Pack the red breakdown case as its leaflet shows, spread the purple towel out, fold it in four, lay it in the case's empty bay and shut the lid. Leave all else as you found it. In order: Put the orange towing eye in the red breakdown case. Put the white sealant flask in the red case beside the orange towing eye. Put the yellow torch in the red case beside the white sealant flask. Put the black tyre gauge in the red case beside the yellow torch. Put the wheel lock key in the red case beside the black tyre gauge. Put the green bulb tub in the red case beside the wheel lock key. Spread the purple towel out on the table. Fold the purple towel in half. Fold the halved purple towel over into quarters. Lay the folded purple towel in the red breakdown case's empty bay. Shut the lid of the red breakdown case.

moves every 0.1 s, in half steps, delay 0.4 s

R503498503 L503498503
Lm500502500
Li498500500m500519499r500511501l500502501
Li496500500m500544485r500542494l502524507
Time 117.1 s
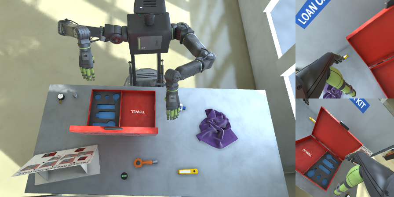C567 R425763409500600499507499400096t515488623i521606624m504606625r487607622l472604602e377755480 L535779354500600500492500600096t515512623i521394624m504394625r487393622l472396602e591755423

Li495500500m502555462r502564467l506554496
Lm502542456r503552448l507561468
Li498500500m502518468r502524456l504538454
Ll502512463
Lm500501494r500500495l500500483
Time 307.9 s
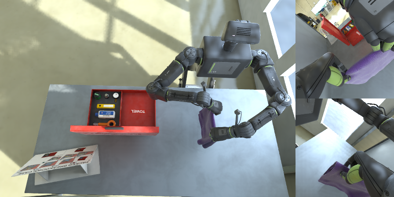C567 R604799361500600500600500496000t516536623i516556625m507545563r490542556l478542551e516779384 L602799320500600500600500496003t516472625i517453624m507455563r490457556l478458551e687759359

hold
Rt504534483
Rt504535483
Ri507467481
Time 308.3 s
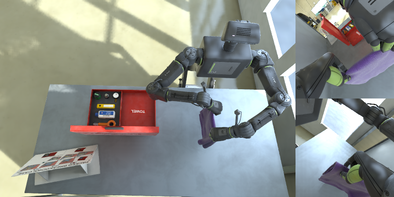C567 R604799361500600500600500496000t516536624i517555625m507545563r490543556l478542551e516779384 L602799320500600500600500496003t516472625i517453624m507455563r490457556l478458551e687759359

hold
hold
hold
hold
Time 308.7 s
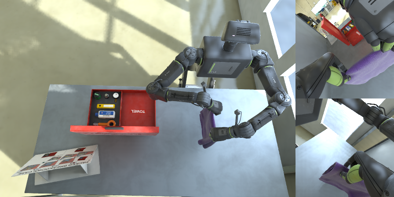C567 R604799361500600500600500496000t516536624i516555625m507545563r490543556l478542551e516779384 L602799320500600500600500496003t516472625i517453624m507455563r490457556l478458551e687759358

hold
hold
hold
hold
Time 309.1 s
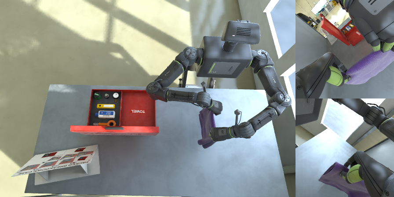C567 R604799361500600500600500496000t516536624i516555625m507545563r490543556l478542551e516779384 L602799320500600500600500496003t516472625i517453624m507455563r490457556l478458551e687759358

hold
hold
hold
hold
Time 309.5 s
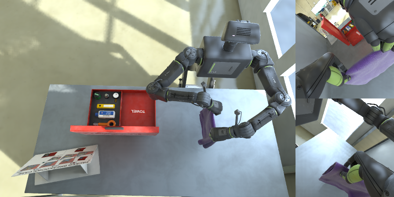C567 R604799361500600500600500496000t516536624i516555625m507545563r490543556l478542551e516779384 L602799320500600500600500496003t516472625i517453624m507455563r490457556l478458551e687759358

hold
hold
hold
hold
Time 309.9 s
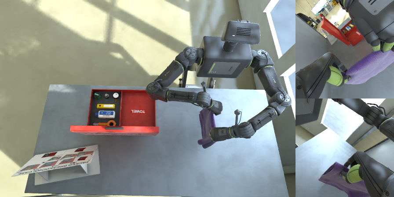C567 R604799361500600500600500496000t516536624i516555625m507545563r490543556l478542551e516779384 L602799320500600500600500496003t516472625i517453624m507455563r490457556l478458551e687759358

hold
hold
hold
hold
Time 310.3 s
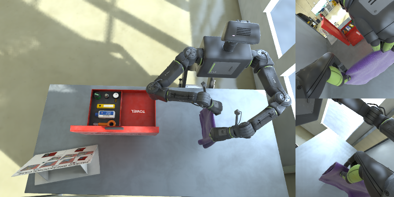C567 R604799361500600500600500496000t516536624i516555625m507545563r490543556l478542551e516779384 L602799320500600500600500496003t516472625i517453624m507455563r490457556l478458551e687759358

hold
hold
hold
hold
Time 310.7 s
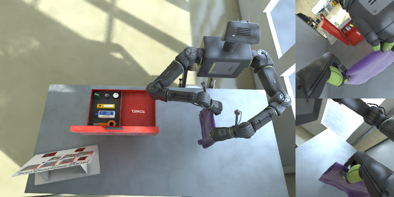C567 R604799361500600500600500496000t516536624i516555625m507545563r490543556l478542551e516779384 L602799320500600500600500496003t516472625i517453624m507455563r490457556l478458551e687759358

hold
hold
hold
hold
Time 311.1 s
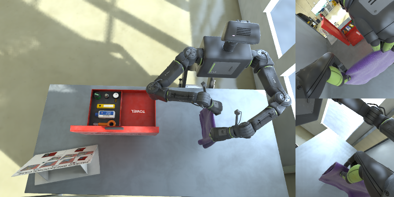C567 R604799361500600500600500496000t516536624i516555625m507545563r490543556l478542551e516779384 L602799320500600500600500496003t516472625i517453624m507455563r490457556l478458551e687759358

hold
hold
hold
B498496500
B496491500
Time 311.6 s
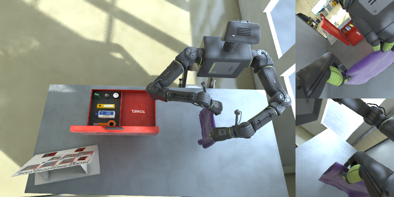C567 R604799361500600500600500496000t516536624i516555625m507545563r490543556l478542551e516779384 L602799320500600500600500496003t516472625i517453624m507455563r490457556l478458551e687759358

R499498504 B493484500
B490478500
B488471501
B486466501
B483461500
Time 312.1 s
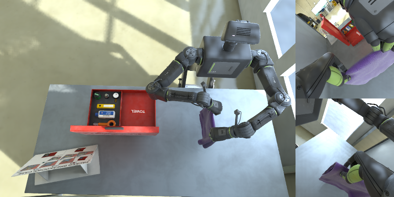C567 R603799361500600500600500496000t516536624i516555625m507545563r490543556l478542551e514779385 L601799321500600500600500496003t516472625i517453624m507455563r490457556l478458551e685759359

B481457500
B479453501
B478449501
B476445501
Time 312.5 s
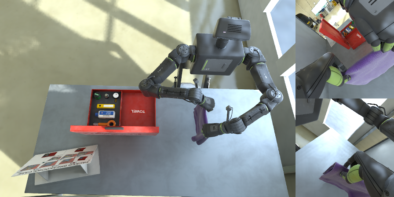C567 R591799367500600500600500496000t516536624i516555625m507545563r490543556l478542551e502779390 L589799327500600500600500496003t516472625i517453624m507455563r490457556l478458551e674759365

B475442501
B474439501
B473438500
B473437500
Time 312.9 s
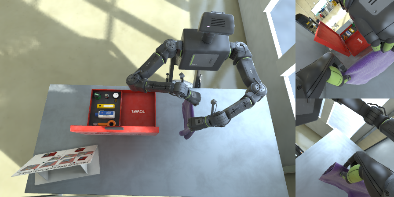C567 R571799377500600500600500496000t516536624i516555625m507545563r490543556l478542551e482779400 L569799336500600500600500497003t516472625i517453624m507455563r490457556l478458551e654759375

B473437501
B473437501
B473438501
B474440501
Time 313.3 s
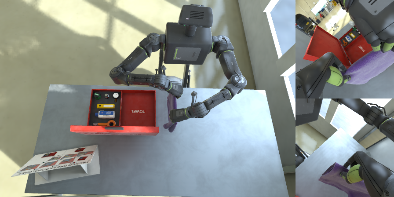C567 R545799389500600500600500496000t516536624i516555625m507545563r490543556l478542551e457779412 L543799349500600500600500497003t516472625i517453624m507455563r490457556l478458551e628759387

B474442501
B476445501
B477448501
B479452501
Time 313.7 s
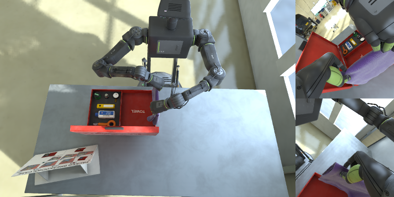C567 R517799402500600500600500497000t516536624i516555625m507545563r490543556l478542551e429779424 L515799361500600500600500497003t516472625i517453624m507455563r490457556l478458551e600759400

B481456500
B483460500
B485466500
B487471501
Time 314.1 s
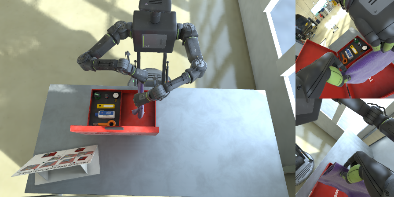C567 R493799413500600500600500497000t516536624i516555625m507545563r490543556l478542551e405779435 L492799373501600500600499497003t516472625i517453624m507455563r490457556l478458551e577759412

B490477501
B493483500
B496490500
hold
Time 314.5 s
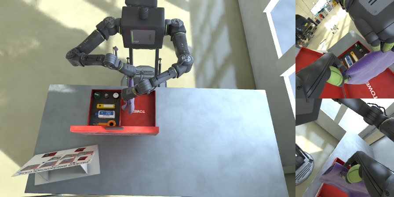C567 R476799421500600500600500497000t516536624i516555625m507545563r490543556l478542551e388779443 L474799381501600500600499497003t516472625i517453624m507455563r490457556l478458551e559759420

hold
hold
hold
hold
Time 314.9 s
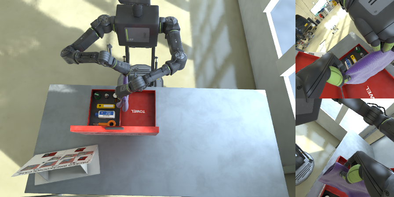C567 R468799425500600500600500497000t516536624i516555625m507545563r490543556l478542551e380779447 L466799385501600500600499497003t516472625i517453624m507455563r490457556l478458551e552759424

L499498504
hold
R504498501 L504498501
hold
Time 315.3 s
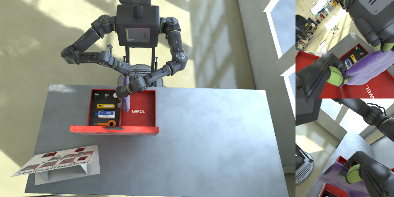C567 R469799425500600500600500497000t516536624i516555625m507545563r490543556l478542551e380779447 L467799384500600500600500498003t516472625i517453624m507455563r490457556l478458551e552759424

hold
hold
hold
hold
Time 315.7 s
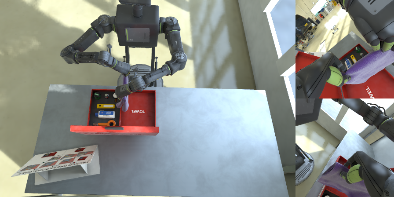C567 R468799425500600500600500497000t516536624i516555625m507545563r490543556l478542551e380779447 L467799384500600500600500498003t516472625i517453624m507455563r490457556l478458551e551759424

hold
hold
hold
hold
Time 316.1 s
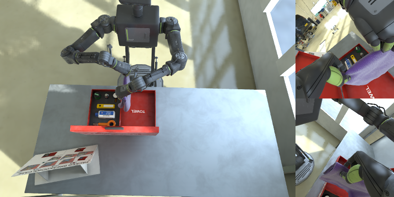C567 R468799425500600500600500497000t516536624i516555625m507545563r490543556l478542551e380779447 L467799384500600500600500498003t516472625i517453624m507455563r490457556l478458551e551759424

hold
hold
hold
hold
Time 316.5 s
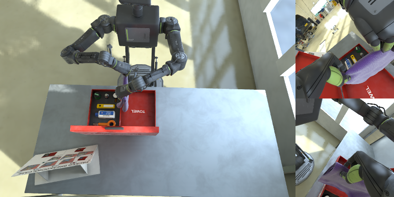C567 R468799425500600500600500497000t516536624i516555625m507545563r490543556l478542551e380779447 L467799384500600500600500498003t516472625i517453624m507455563r490457556l478458551e551759424

hold
hold
hold
hold
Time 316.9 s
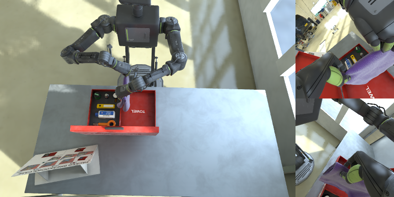C567 R468799425500600500600500497000t516536624i516555625m507545563r490543556l478542551e380779447 L467799384500600500600500498003t516472625i517453624m507455563r490457556l478458551e551759424

hold
hold
hold
hold
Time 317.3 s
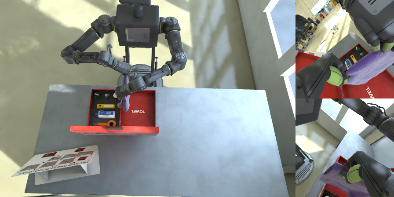C567 R468799425500600500600500497000t516536624i516555625m507545563r490543556l478542551e380779447 L467799384500600500600500498003t516472625i517453624m507455563r490457556l478458551e551759424

hold
hold
hold
hold
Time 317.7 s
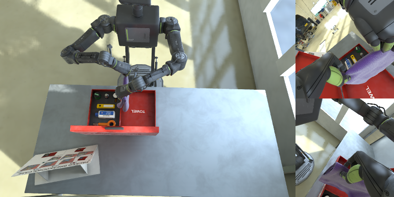C567 R468799425500600500600500497000t516536624i516555625m507545563r490543556l478542551e380779447 L467799384500600500600500498003t516472625i517453624m507455563r490457556l478458551e551759424

hold
hold
hold
hold
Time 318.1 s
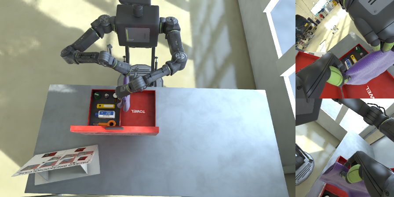C567 R468799425500600500600500497000t516536624i516555625m507545563r490543556l478542551e380779447 L467799384500600500600500498003t516472625i517453624m507455563r490457556l478458551e551759424

hold
hold
hold
hold
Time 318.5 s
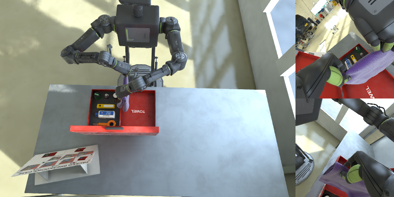C567 R468799425500600500600500497000t516536624i516555625m507545563r490543556l478542551e380779447 L467799384500600500600500498003t516472625i517453624m507455563r490457556l478458551e551759424

hold
hold
hold
hold
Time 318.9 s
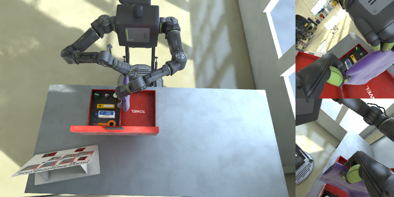C567 R468799425500600500600500497000t516536624i516555625m507545563r490543556l478542551e380779447 L467799384500600500600500498003t516472625i517453624m507455563r490457556l478458551e551759424

hold
hold
hold
hold
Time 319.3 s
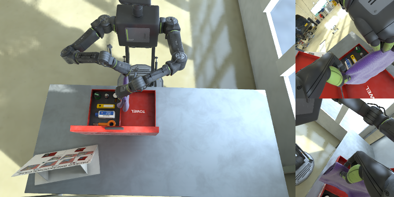C567 R468799425500600500600500497000t516536624i516555625m507545563r490543556l478542551e380779447 L467799384500600500600500498003t516472625i517453624m507455563r490457556l478458551e551759424

hold
R504498484 L504498484500496500500
R506498463 L508498464500492500500
R509500439 L512498440500486500500
R515502421498498501500 L515502423500482500500
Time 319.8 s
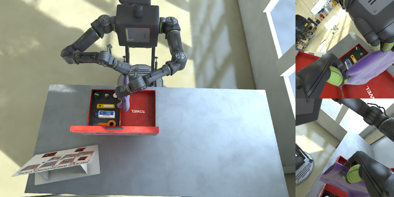C567 R468799425500600500600500497000t516536624i516555625m507545563r490543556l478542551e380779447 L467799384500600500600500498003t516472625i517453624m507455563r490457556l478458551e551759424

R514512419 L516512418498482501500
R512526428 L514526427498484501500
R508548456 L509546458498490501500
R506566486 L507566488e491532498
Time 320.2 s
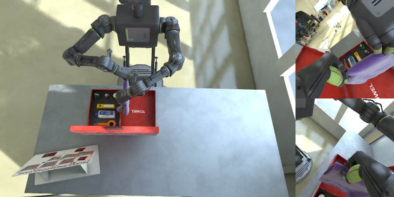C567 R469799414500600500600500497000t516536624i516555625m507545563r490543556l478542551e383780444 L468799374500600500600500506003t515472625i517453624m507455563r490457556l478458551e548760424

R511570501e500532506 L511570501498498499500
R518568503e502528506 L518566503
R524566503 L526566503
R530566502 L532566503
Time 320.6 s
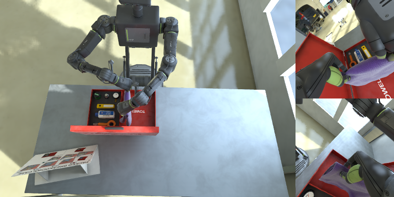C567 R471808401500600500600500498000t516536624i516555625m507545563r490543556l478542551e390783439 L470808361500600500599500515003t515472625i517453624m507455563r490457556l478458551e537765423

R540564501 L540564503
R549562503 L549560503
R557560504 L557558502
R561558503 L559558504
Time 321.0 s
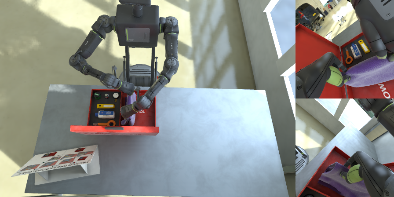C567 R475823401500600500600500498000t516536624i516555625m507545563r490543556l478542551e391790441 L474823361500600499599500516003t515472625i517453624m507455563r490457556l478458551e541772423

R559554504 L559556504
R555552503 L557552502
R549546503 L551546502e518522505
R542542502 L543542504
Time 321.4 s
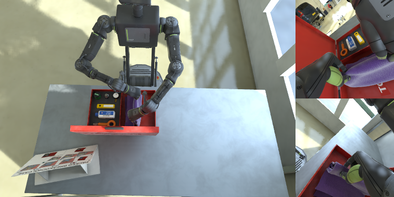C567 R486837401500600500600500498000t516536624i516555625m507545563r490543556l478542551e398797439 L485837360500600499599500516003t515472625i517453624m507455563r490457556l478458551e550780423

R534534503 L537534504
R528526502i507468482 L528526502t504460483
R516516504t502523491i504479490m499500502r500499502l500499501 L515514502t503471490i504517491m500500502r500501502l500501501
Rt500498499i500504499m499499504r500499504l500499503 L503504503500500500500t501495498i499489501m500501506r500502507l501502503
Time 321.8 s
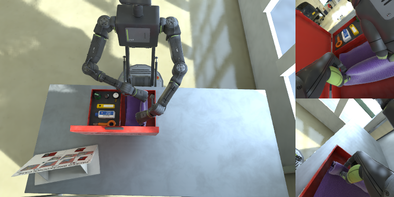C567 R498849401500600500600500498000t516536624i516555625m507545563r490543556l478542551e408803437 L497849360500600499599500516003t515472625i517453624m507455563r490457556l478458551e557787425

Rt499480501i499522500m499499509r500497507l501498507 Lt500512500i498471502m500503509r500502506l501502507
Rt499477500i499524499m500499505r500498508 Lt500516499i498472500m500501508l500501504
Rt500476500i499522500m500500503r500499505 Lt501517499i499471498r500500502l500501502
Rt500483499i499508500m500500502r500500502l500500502 Lt500507499i499486498m500500502r500500502l500500502
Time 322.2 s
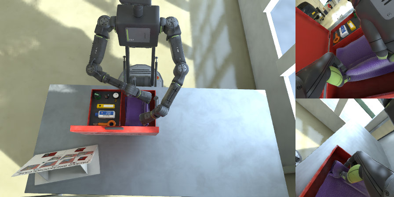C567 R503854401500600499600500498000t516536624i516556625m506545564r490542557l478541552e414806436 L502854360500600499599500516004t515472625i517452624m507455564r490458557l478459552e559790426

Rt501489499i500500501m500500504r500500501 Lt500501500i500496500m500500502r500500502
R499496502i500497500r500500501l500500501 L501494502i500503501r500500502
R502488501t500498500 L503488503t500498500i500504501r500500502l500500502
R506480500t500501500m500500501 L505480503t500499500
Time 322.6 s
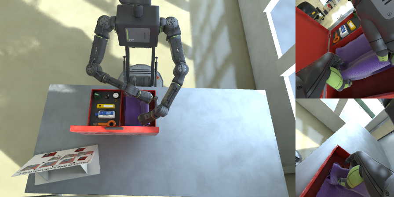C567 R503854401500600500600500498034t515514624i515581625m506544570r490540565l479539558e414806436 L502854360500600500599500516034t515487624i515419624m507457573r490460563l478461557e559790426

R509476502t500504500e505482490 L507476504
R509472504t500507501e505482490 L509470504
R509456502t500506501 L511454503
R509440502 L509440502
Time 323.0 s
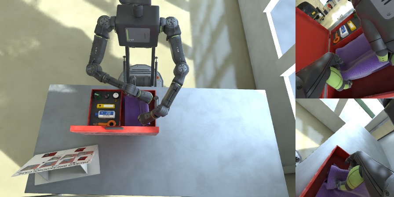C567 R503853401500600500600500498040t515506623i515579625m506544574r490540566l479539559e414806436 L502853360500600500599500516033t515486624i515420625m507457574r490460565l478461559e560790426

R507438504t500502500 L509438502
R506448505 L506450505e505470494
R503470503 L503470503
R501490502
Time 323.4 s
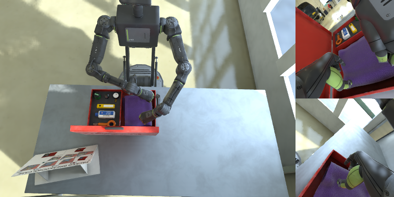C567 R505845400500600499600500498033t515513624i515579625m506544574r490540566l479539559e415802434 L504845360500600499599500516032t515486624i515421625m507457574r490460566l478461560e563786426

hold
hold
hold
hold
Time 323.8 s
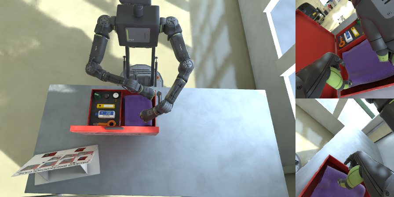C567 R506836401500600499600500498032t515514624i515579625m506544574r490540566l479539559e416798432 L506836360500600499599500516032t515486624i515421625m507457574r490460566l478461560e566780426

R496498501 L497498505
hold
hold
hold
R481494506500504500500t500503500i500497500 L488480503497492503500t500506500i500494500
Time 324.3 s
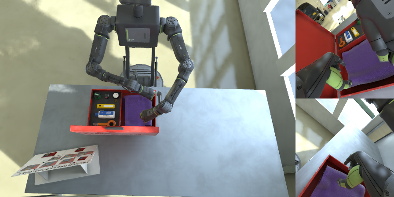C567 R506836401500600499600500498032t515514624i515579625m506544574r490540566l479539559e416798432 L506837360500600500599500516032t515486624i515421625m507457574r490460566l478461560e566780426

R459492508500508500500t500513499i501487499m500500498r500500498l500500499 L478458502492480507500
R432486511499514498500t500505500i500495500m500500499r500501500l501500500 L463432500483468513500
R413484515499518498500t501515498i502486498m500500498r500501498l500500498 L452414501478458517500
R409484516499520498500t500495501i500506501m500500501r500500501l500500501 L449412504480456518500
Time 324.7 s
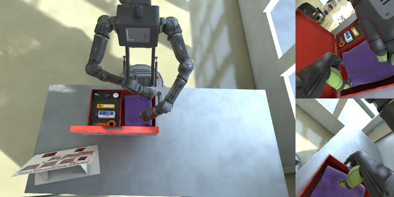C567 R506836401500600500600500498032t515514624i515579625m506544574r490540566l479539559e416798432 L505836360500600499599500517032t515486624i515421625m507457574r490460566l478461560e566780426

R412484513499520498500e420488540 L451418504480458518500e512434507
R416486512499518498500t499491501m500500502 L454424501482460516500e499436504
R416486512500518500500i499503500 L454422499482460518500e489462499
R416486512502520499500 L454422499480460518500e482482495
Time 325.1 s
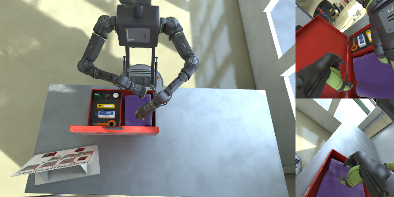C567 R490834403501600499599499486014t516526623i516567624m506544572r490541565l479539558e402798437 L497821360492599485590514541041t515492624i515415625m507457574r490460566l478461560e574774429

R408484514501522498500 L451416489478456519500e465490487
R397482517499522498500 L445404476477452521500
R388480516499524498500 L443402460475450522500
R384480517499526498500 L444408443475452520500
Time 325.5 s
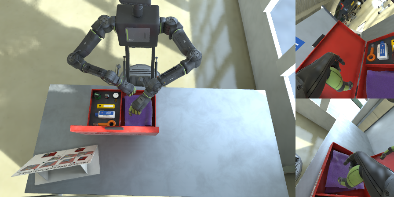C567 R471831406502600498596498472027t515518625i515576626m506544574r490540566l479539560e385795447 L486804359486594468572532562041t515492624i515415625m507457574r490460566l478461560e575762430

R384480517499526498500 L450416427478456517500
R388480516500526500500 L457426415482462516500e381488491
R398482515500524500500 L467440416483468513500e381488499
R412484513500520500500 L477454428486474510500e390494507
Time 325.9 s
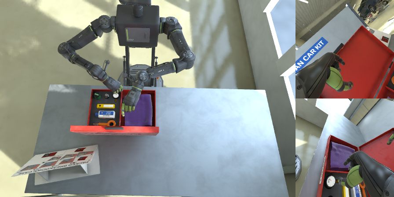C567 R448827409504600497589495455027t515518625i515576626m506544574r490540566l479539560e369790464 L474784351487584448541552575041t515492624i515415625m507457574r490460566l478461560e564760426

R424486512500518500500 L482460439488480510500
R426484511500518500500 L487466449492484507500
R427486513499518498500 L491476463493488504500
R425486513498516499500 L494482473495490504500
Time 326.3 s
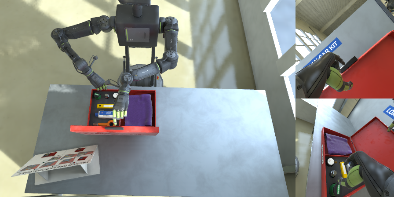C567 R424824413504600496579494439027t515518625i515576626m506544574r490540566l479539560e358781486 L464769333494576435515565575041t515492624i515415625m507457574r490460566l478461560e539757424

R417484514498518501500 L499488484497492503500
R401482516500524500500
R394482516499526498500e504472557
R400482514499524498500
